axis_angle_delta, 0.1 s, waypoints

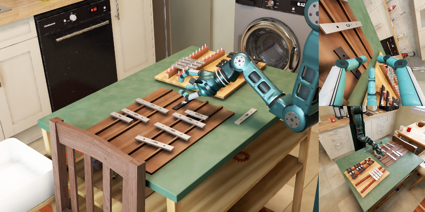R 530 194 73, 86 36 -36, 51 -69 52, 30, tips 0 -23 153, 20 12 153, -20 12 153. Base. Camera -758 879 802, 80 -36 -48, -43 -90 -5

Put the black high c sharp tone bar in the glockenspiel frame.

position: 0.0 0.1 -0.3; rotation: 0.62 0.67 -0.40 23.5; gripper: 3.0; index: 0.0 0.0 0.0; middle: 0.0 0.0 0.0
base: 0.0 0.0 0.0
